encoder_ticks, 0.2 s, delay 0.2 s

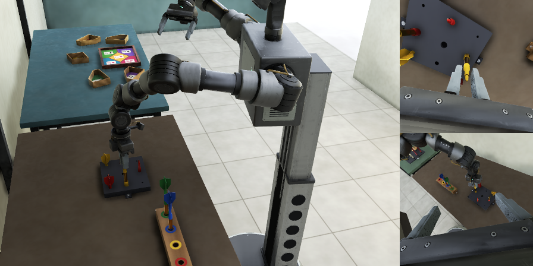R joints 114 52 -57 138 -66 17 -41, 404 -133 534, 38 69 -61, 87 -49 -1, 110. L joints 105 4 -141 77 -43 25 -168, 606 140 125, 0 0 -100, -43 90 0, 19. Torso joints 919. Base. Camera 451 1421 1077, -8 -84 -54, -100 9 2
3349,2636,1401,3617,1293,2245,1576,110,3240,2088,439,2924,1563,2328,142,19,919,0,0,2048

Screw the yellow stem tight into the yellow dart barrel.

3346,2637,1399,3618,1294,2242,1573,110,3154,2150,650,2870,1351,2234,631,19,921,0,0,2048
